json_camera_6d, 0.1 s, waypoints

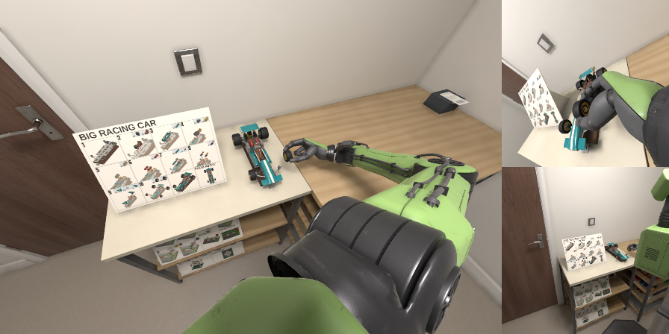R 148 -45 712, -91 42 0, -33 -73 60, 36, tips 15 20 124, 24 71 126, 6 72 125, -10 43 55. Base. Head -38 52. Camera 649, 0 -61 -79
{"arm": {"position": [0.148, -0.045, 0.712], "rotation": [-0.254, -0.545, -0.799, -0.333, -0.726, 0.602], "gripper": 0.036, "thumb": [0.015, 0.020, 0.124], "index": [0.024, 0.071, 0.126], "middle": [0.006, 0.072, 0.125], "ring": [-0.010, 0.043, 0.055]}, "base": [0.000, 0.000, 0.000], "head": [-0.662, 0.909]}

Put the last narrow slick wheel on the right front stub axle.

{"arm": {"position": [0.148, -0.033, 0.727], "rotation": [-0.254, -0.545, -0.799, -0.334, -0.726, 0.601], "gripper": 0.021, "thumb": [0.017, 0.051, 0.114], "index": [0.021, 0.053, 0.121], "middle": [0.005, 0.057, 0.120], "ring": [-0.010, 0.043, 0.055]}, "base": [0.000, 0.000, 0.000], "head": [-0.656, 0.909]}
